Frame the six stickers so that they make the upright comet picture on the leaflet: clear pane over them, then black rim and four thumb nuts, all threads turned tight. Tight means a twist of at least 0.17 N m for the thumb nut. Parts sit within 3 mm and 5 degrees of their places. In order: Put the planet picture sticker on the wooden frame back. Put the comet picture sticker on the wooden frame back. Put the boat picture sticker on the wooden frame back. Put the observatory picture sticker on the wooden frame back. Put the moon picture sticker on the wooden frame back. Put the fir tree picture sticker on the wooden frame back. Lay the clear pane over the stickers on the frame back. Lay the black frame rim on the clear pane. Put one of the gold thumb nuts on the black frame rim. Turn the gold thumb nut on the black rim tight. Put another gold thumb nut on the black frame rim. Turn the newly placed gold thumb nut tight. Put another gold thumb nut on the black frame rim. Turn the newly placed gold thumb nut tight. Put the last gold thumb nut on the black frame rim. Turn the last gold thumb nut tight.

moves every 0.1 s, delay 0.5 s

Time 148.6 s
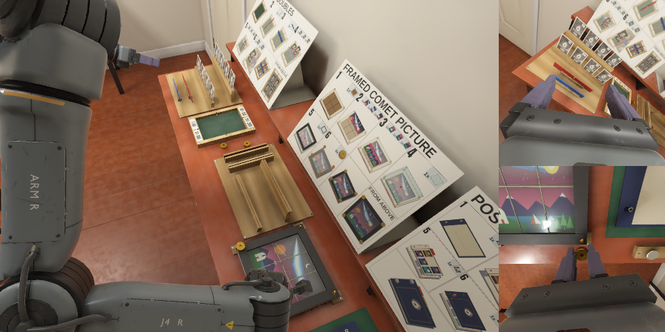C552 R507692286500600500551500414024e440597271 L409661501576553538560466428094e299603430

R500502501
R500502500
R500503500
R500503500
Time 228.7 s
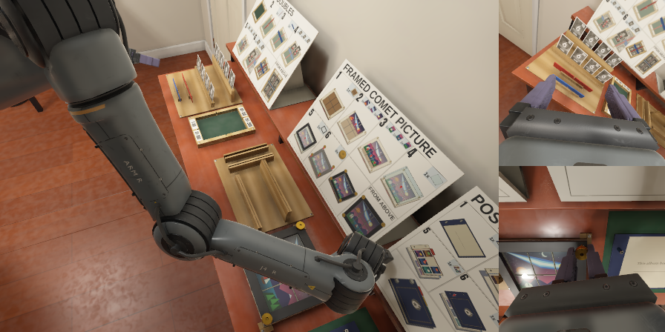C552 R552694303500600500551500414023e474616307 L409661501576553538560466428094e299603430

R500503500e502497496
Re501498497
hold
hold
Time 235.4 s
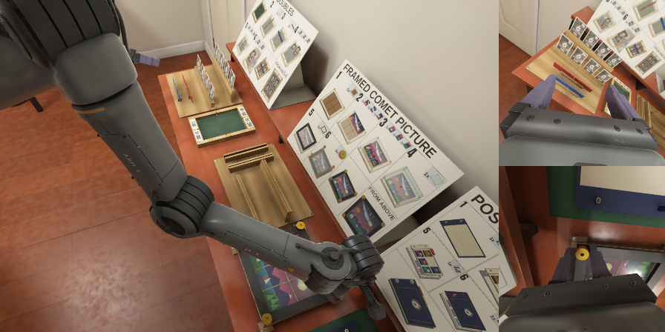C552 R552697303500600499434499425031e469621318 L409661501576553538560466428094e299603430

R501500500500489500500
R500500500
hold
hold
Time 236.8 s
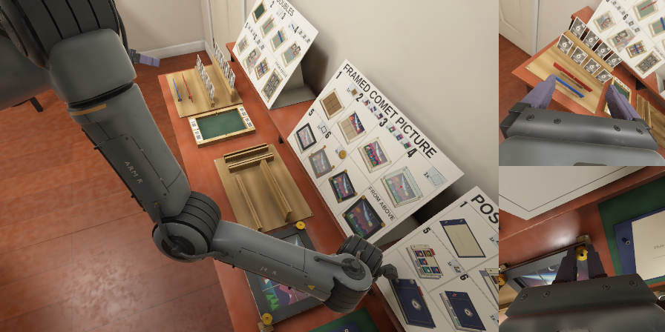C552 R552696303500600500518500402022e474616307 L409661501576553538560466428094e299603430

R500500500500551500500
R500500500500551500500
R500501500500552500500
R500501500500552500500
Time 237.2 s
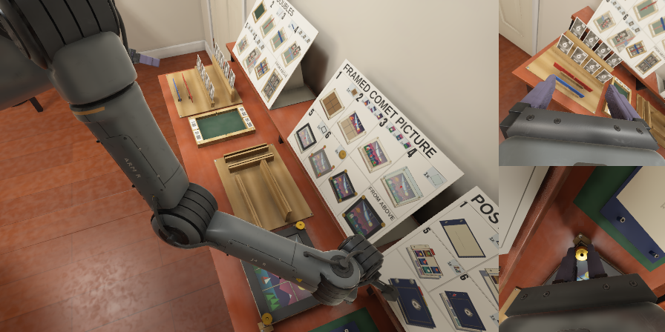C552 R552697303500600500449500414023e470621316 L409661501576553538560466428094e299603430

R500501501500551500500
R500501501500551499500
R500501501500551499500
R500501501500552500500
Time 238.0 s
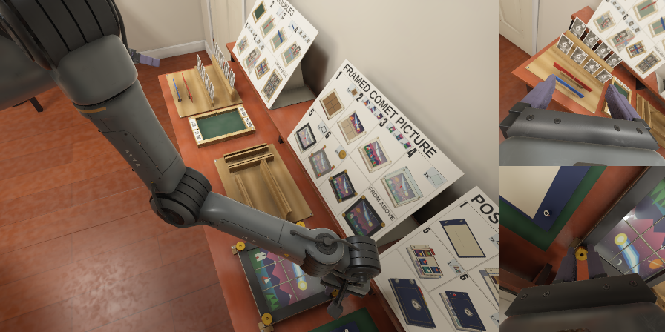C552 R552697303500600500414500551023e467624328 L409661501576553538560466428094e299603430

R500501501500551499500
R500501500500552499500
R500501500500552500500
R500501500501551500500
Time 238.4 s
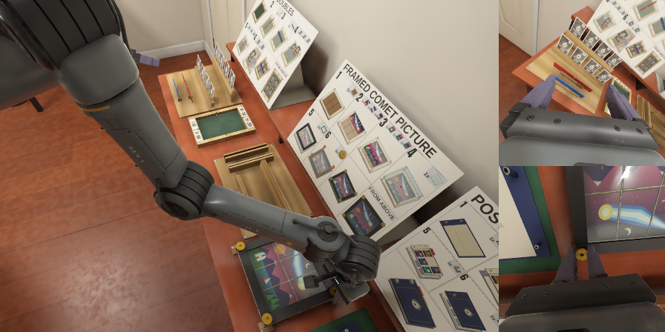C552 R552697303500600500475500597023e469623332 L409661501576553538560466428094e299603430

R500501500501551500500
R500501500500551500500
R500501500500548500510
R500501500500531500508
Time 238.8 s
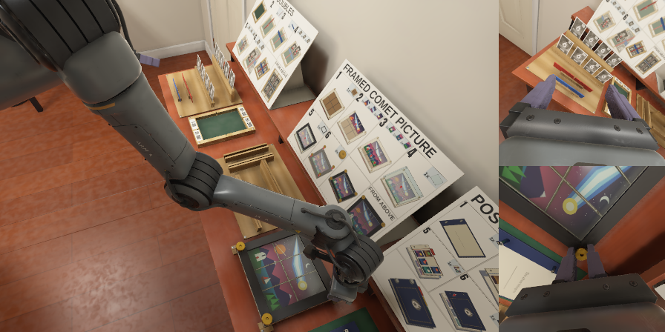C552 R552697303500600500551500586023e474622336 L409661501576553538560466428094e299603430

R500501500500512500500
hold
hold
hold
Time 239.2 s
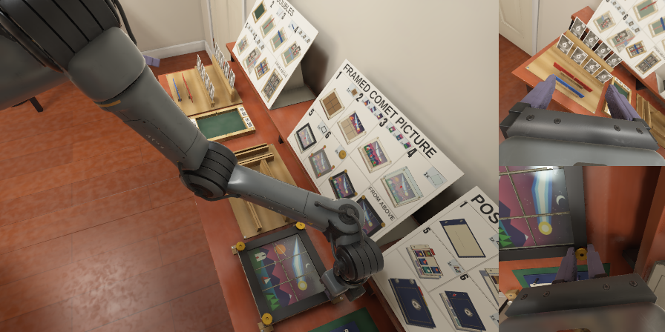C552 R552697303500600500596500527023e481619341 L409661501576553538560466428094e299603430

hold
hold
R500499500500492500500
R500499500500482500500
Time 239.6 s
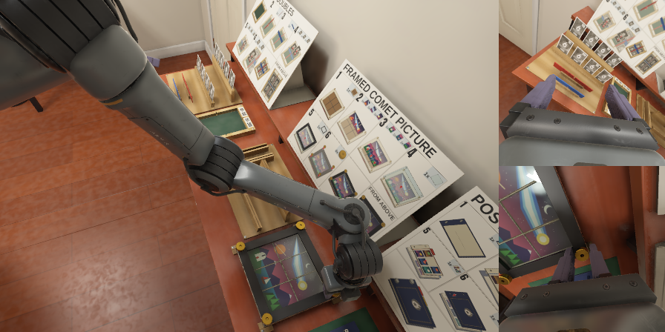C552 R552697303500600500599500517031e483618342 L409661501576553538560466428094e299603430

R500500500500467500500
R500501500500453500500
R499500500500447500500
R499500500500446500500
R500500500501447500500
R501500500501447499500
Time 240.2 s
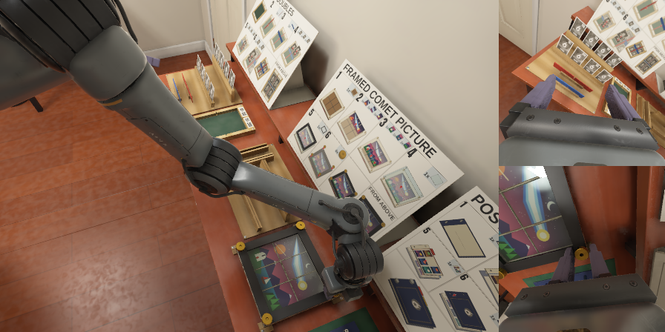C552 R552697303500600500593500536031e480620340 L409661501576553538560466428094e299603430

R501500500500447499500
R499500500500447500500
R500500500500447500500
R501500500501447500500
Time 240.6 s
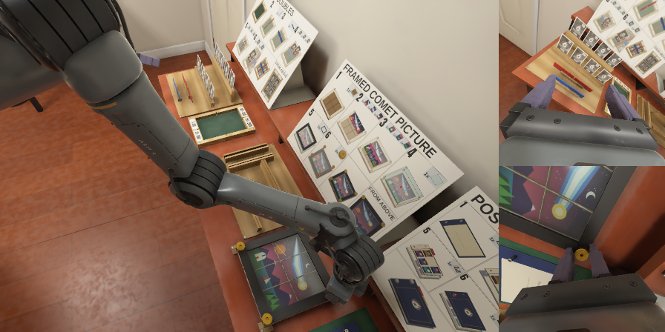C552 R552697303499600500538501593031e472623334 L409661501576553538560466428094e299603430

R500500500501446500500
R500500500500446500500
R500500499500447499500
R500500500501447500500e501499492
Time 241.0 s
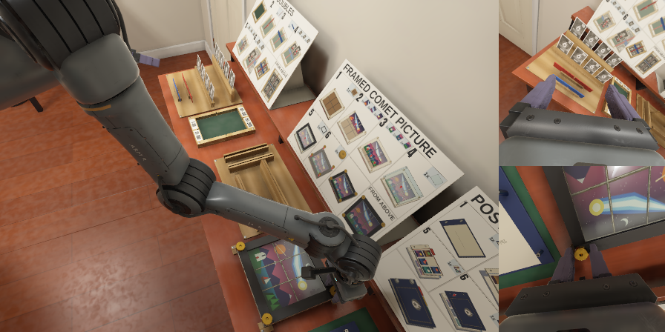C552 R552697303499600499457500590031e468624330 L409661501576553538560466428094e299603430

R500500500501447500500
R501500501501447500500
R500500500500447500500
R500499499500446500500
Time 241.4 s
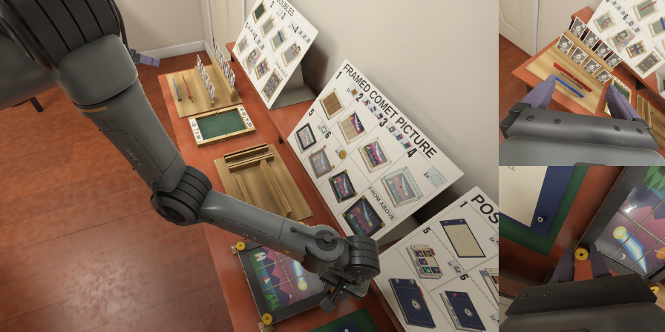C552 R552697303500600499404500529031e467623325 L409661501576553538560466428094e299603430

R500500500501446500500e507493483
R501500500501447500500
R500500500500447500500
R500500499500451500486e509490478
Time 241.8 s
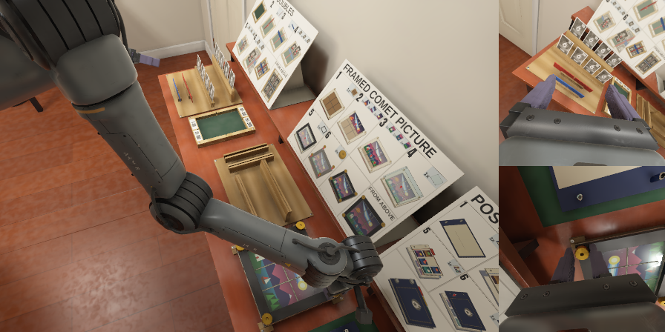C552 R552697303500600500409500459031e468623322 L409661501576553538560466428094e299603430

R500500500501469500500
R500500501501489500500
hold
hold
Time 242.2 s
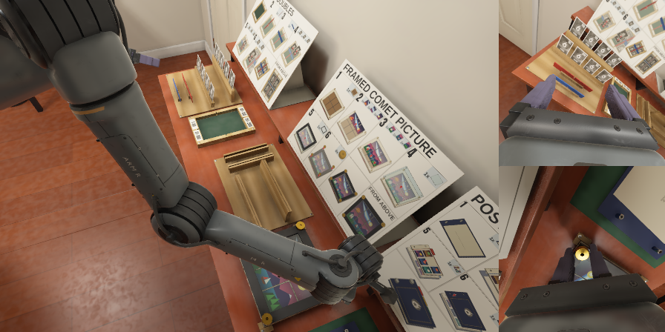C552 R552697303500600500480500402031e472618310 L409661501576553538560466428094e299603430

hold
hold
R500500500500500500493
R500500500500500500504
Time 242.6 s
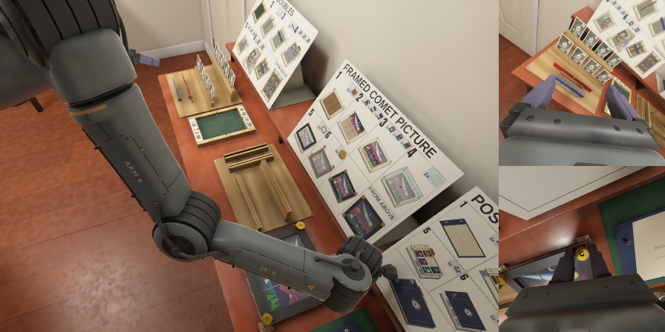C552 R552697303500600500518500402023e474616307 L409661501576553538560466428094e299603430

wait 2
R500500500500522500500
R500500500500544500500e492510521
R500500500500550500500
R500500501500551500500
R500500500500551500500
R500500500500551500500
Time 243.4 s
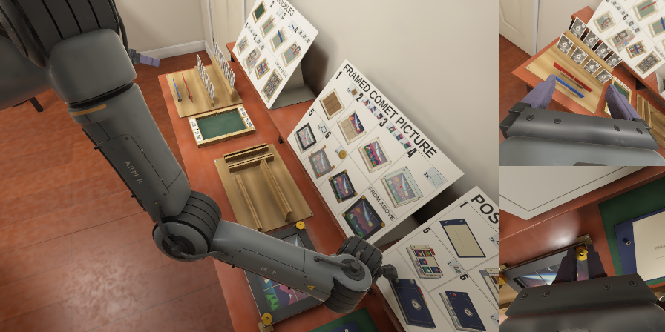C552 R552697303500600500504500400022e473617309 L409661501576553538560466428094e299603430

R500500501500552500500
R500500501500552500500
R500500501500551500500
R500500501500551500500
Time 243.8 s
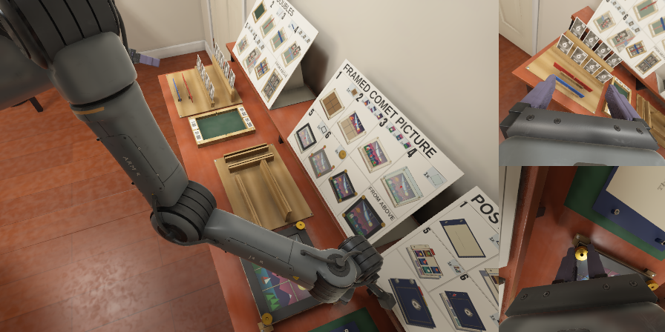C552 R552697303500600500433500425023e470621318 L409661501576553538560466428094e299603430

R500500501500552500500
R500500501500551500500
R500500501500551500500
R500500501500551500500
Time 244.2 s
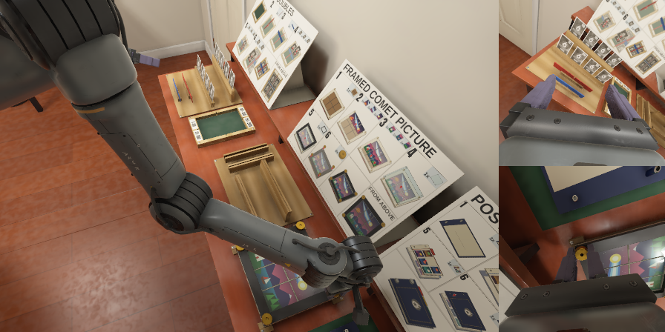C552 R552697303500600500400500495023e467623324 L409661501576553538560466428094e299603430

R500500501500552500500
R500500501500552500500e508499512
R500500501500551500500
R500500501500551500500
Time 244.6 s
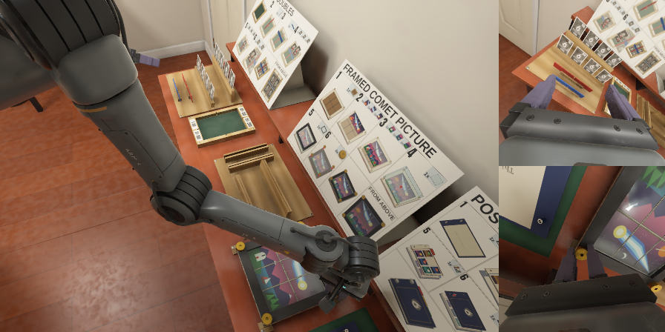C552 R552697303500600500419500559023e467624328 L409661501576553538560466428094e299603430

R500500500500551500500
R500500500500551500500
R500500501500552500500
R500500501500552500500
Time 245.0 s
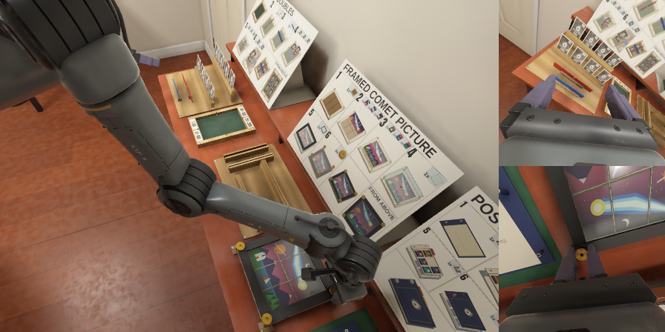C552 R552697303500600500495500600023e470623333 L409661501576553538560466428094e299603430

R500500501500551500500
R500500501500548500510e521489514
R500500501500530500508
R500500501500511500500
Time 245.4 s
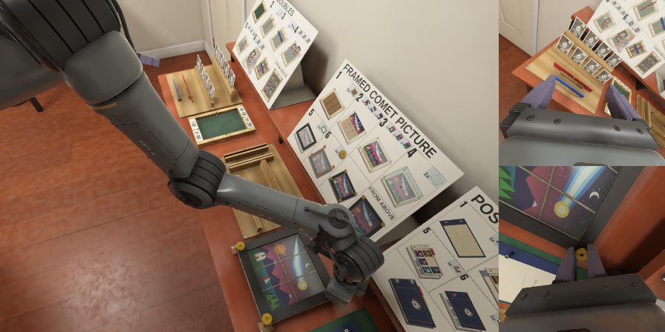C552 R552697303500600500559500581023e474622336 L409661501576553538560466428094e299603430

hold
hold
hold
hold
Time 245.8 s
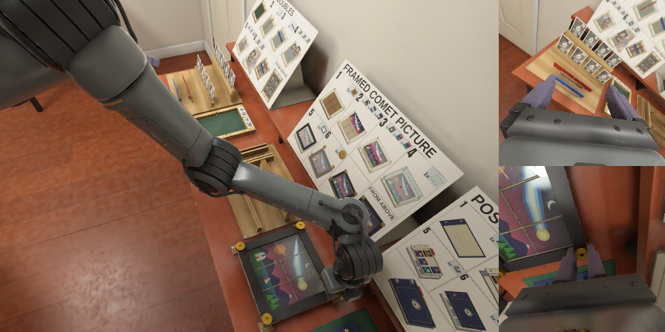C552 R552697303500600500598500519023e483618342 L409661501576553538560466428094e299603430

hold
hold
R500500499500493500500
R500500499500482500500
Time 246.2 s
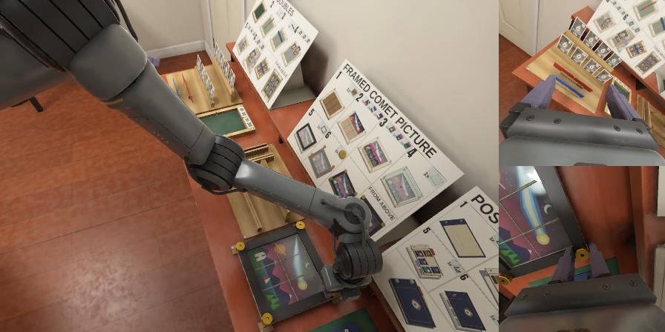C552 R552697303500600500599500517031e483618342 L409661501576553538560466428094e299603430

R500500499500466500500
R500500500500453500500
R500500500500448500500
R500500500500447500500
R500500500501446500500
R500500500501446500500
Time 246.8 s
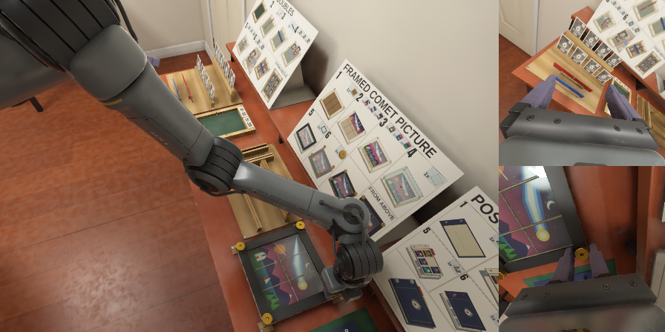C552 R552697303500600500595500530031e482618341 L409661501576553538560466428094e299603430

R500500500500447499500
R500500500500447499500
R500500500501447500500
R501500500501447500500
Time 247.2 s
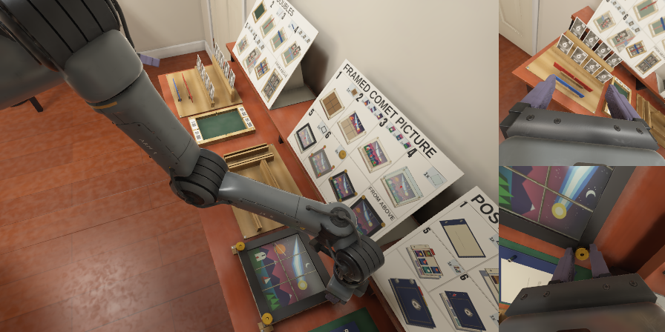C552 R552697303499600500538501592031e472622335 L409661501576553538560466428094e299603430

R501499500500447500500
R500500500500447500500
R500500500501447500500
R500500500501446500500
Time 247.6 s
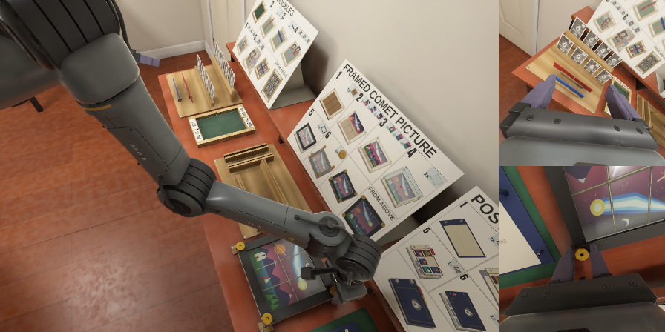C552 R552697303500600499467501594031e468623332 L409661501576553538560466428094e299603430

R500500500501446499500e501499491
R500500500500447500500
R500500500500447500500
R501499499501447500500
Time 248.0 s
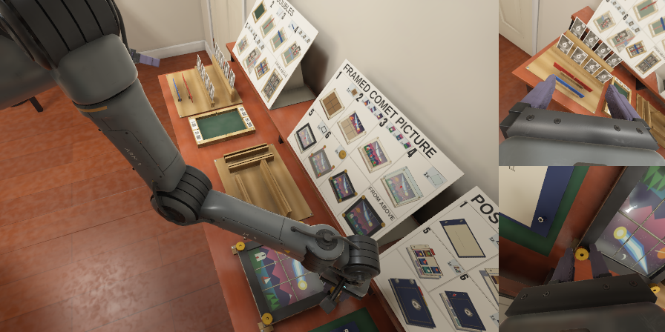C552 R552697303499600499404500530031e467623326 L409661501576553538560466428094e299603430

R500500500501447500500
R500500500500447500500e508492481
R500500500500446500500
R500500500501450500486
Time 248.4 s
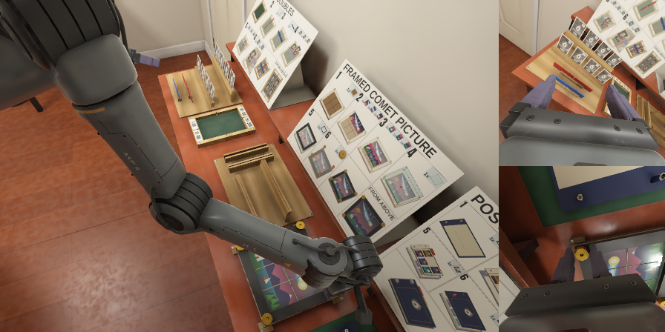C552 R552697303500600499414499449031e469622320 L409661501576553538560466428094e299603430

R500500499501470500500
R500500500500489500500
Re500501503
hold
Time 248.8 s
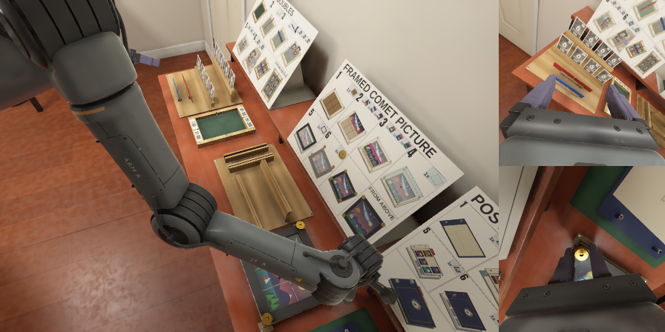C552 R552697303500600499469499405031e471619313 L409661501576553538560466428094e299603430

hold
R500500500500501500493
R500500500500501500504
hold
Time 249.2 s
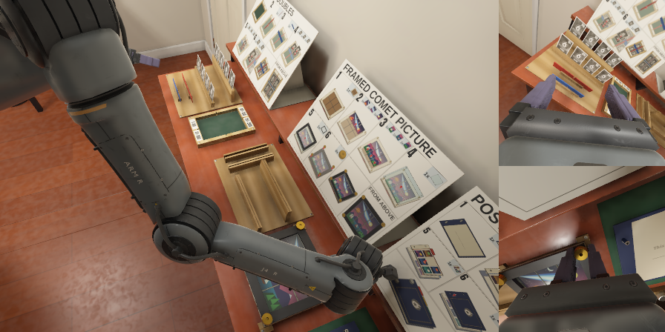C552 R552697303500600500519500402023e474616307 L409661501576553538560466428094e299603430

hold
R500500501500521500500
R500500501500543500500
R500500501500550500500e491511523
R500500500500551500500
R500500500500550500500
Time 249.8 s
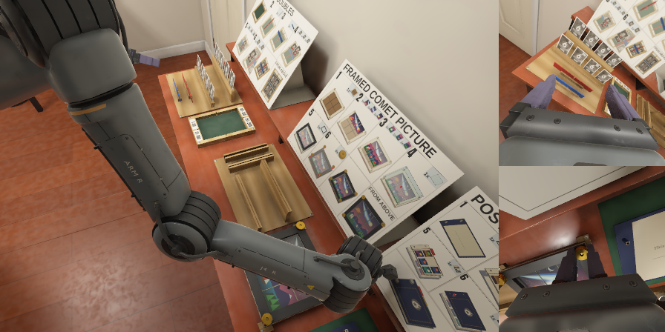C552 R552697303500600500518500402022e474616307 L409661501576553538560466428094e299603430

R500500500500550500500
R500500500500551500500
R500500501500551500500
R500500501500551500500
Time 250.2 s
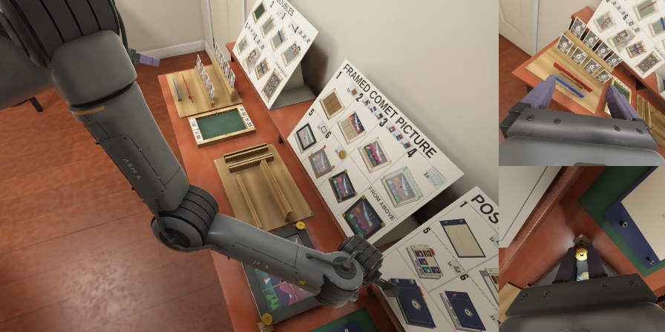C552 R552697303500600500458500409023e470621316 L409661501576553538560466428094e299603430

R500501501500551500500
R500501501500550499500
R500501501500550499500
R500501501500551500500
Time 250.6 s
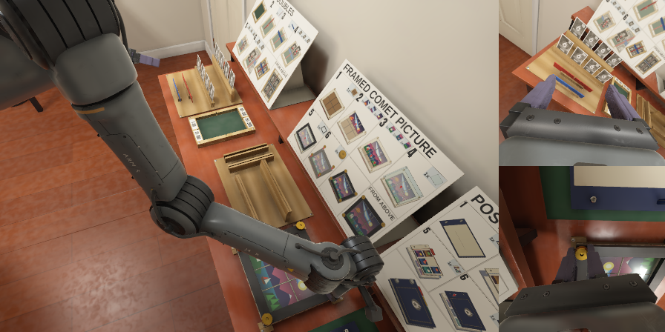C552 R552697303500600500407500464023e468623323 L409661501576553538560466428094e299603430

R500501501500551500500
R500501501500550500500
R500501501500551500500e508498512
R500501501500551500500
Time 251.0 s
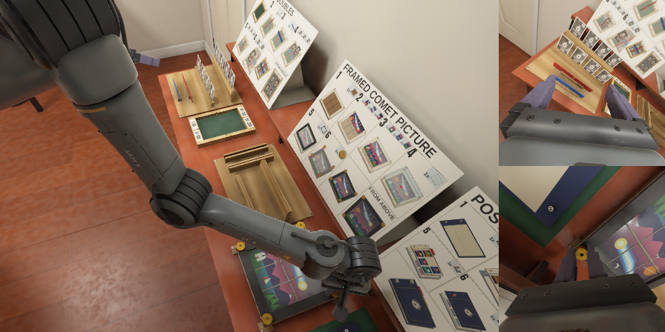C552 R552697303500600500408500539023e467624327 L409661501576553538560466428094e299603430

R500501501500550500500
R500501501500551499500
R500501501500551499500
R500501501501551500500
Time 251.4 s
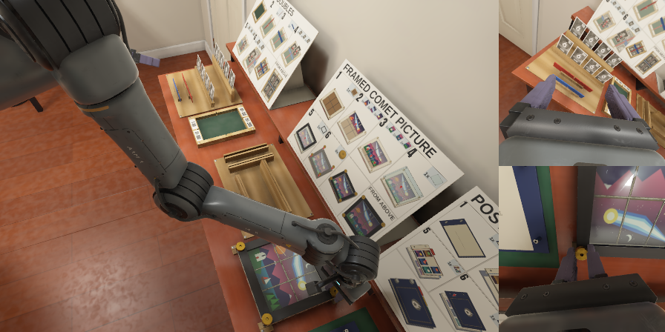C552 R552697303500600500462500592023e469623332 L409661501576553538560466428094e299603430

R500501501501547500500
R500501501500529500500
R500501501500510500500
hold
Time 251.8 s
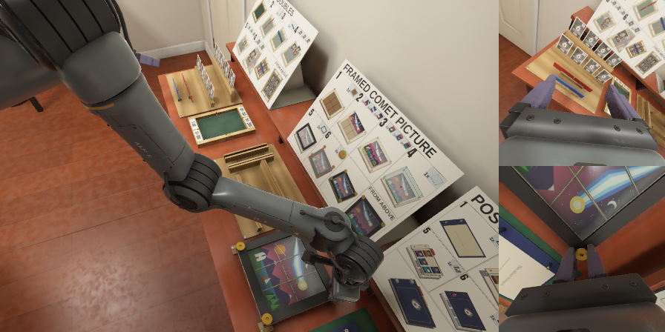C552 R552697303500600500538500593023e473622336 L409661501576553538560466428094e299603430

hold
R500501501500507500490
R500501501500514500500
R500501501500516500500
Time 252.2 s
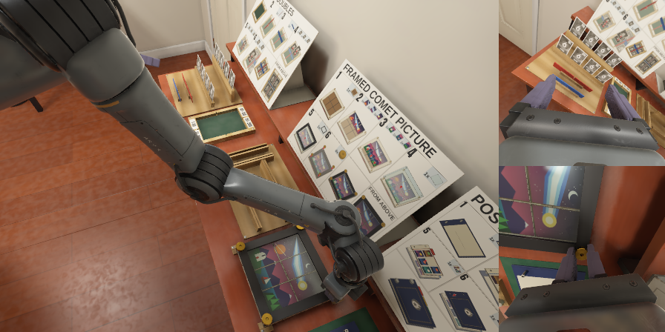C552 R552697303500600500580500560023e478620339 L409661501576553538560466428094e299603430

R500501501500517500500
R500501501500518500500
R500501501500519500500
R500501501500519500500
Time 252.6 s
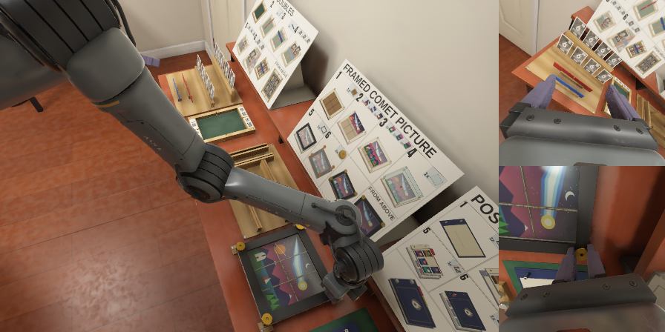C552 R552697303500600500585500553023e479620339 L409661501576553538560466428094e299603430

R500501501500518500500
R500500500500497500500
hold
hold
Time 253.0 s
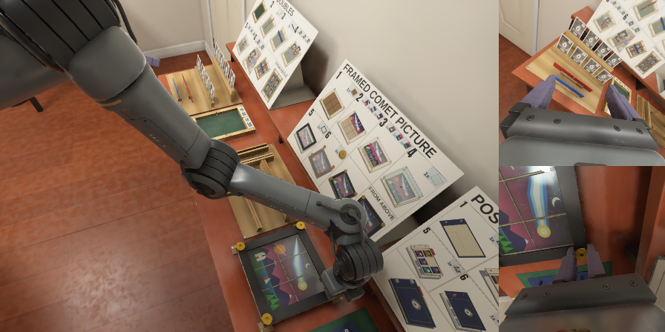C552 R552697303500600500596500529022e482618341 L409661501576553538560466428094e299603430

hold
hold
R500500500500511500500
R500500500500523500500
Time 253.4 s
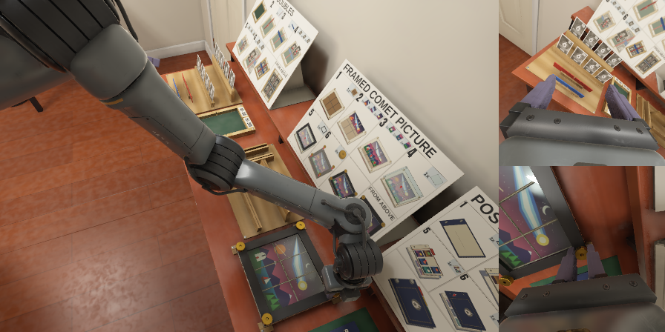C552 R552697303500600500598500521022e482618342 L409661501576553538560466428094e299603430

R500500500500527500500
R500500500500526500510
R500500500500517500509
hold
hold
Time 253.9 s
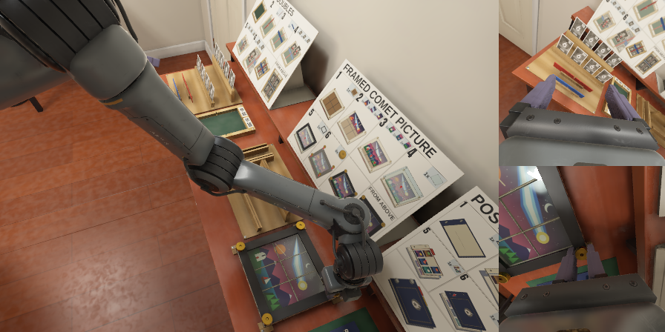C552 R552697303500600500599500515022e483618342 L409661501576553538560466428094e299603430

hold
hold
R500499500
R500494500
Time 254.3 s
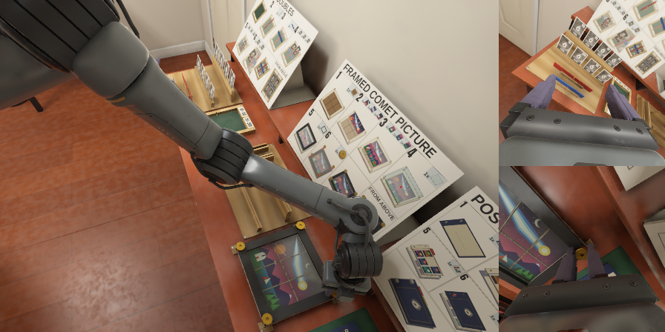C552 R552697303500600500598500482023e487615345 L409661501576553538560466428094e299603430

R499487500500499499528
R494477497500495496500
R487470494500489493500e467517491
R479467492501481488500e450522491
